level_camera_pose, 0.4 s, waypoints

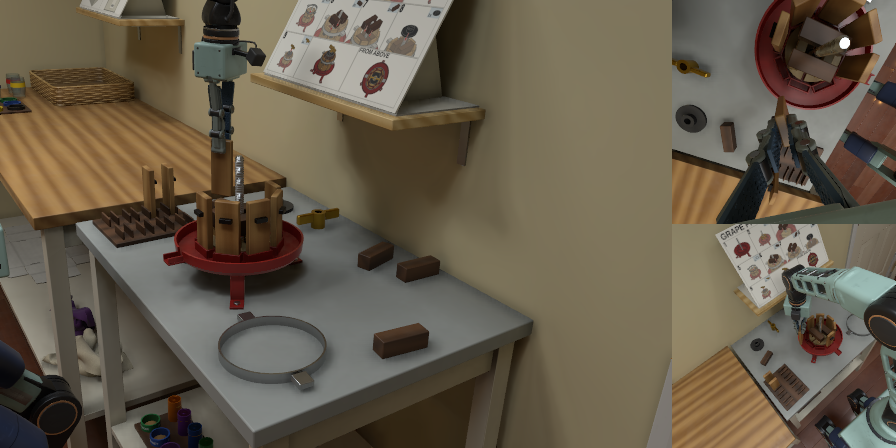R -199 322 1201, -1 100 1, -31 0 -95, 11. Base. Camera 550, 2 37 93, 100 -5 0
R450580550499600501469500405011 B500500500

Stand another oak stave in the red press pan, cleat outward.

R464586542500600501482501402000
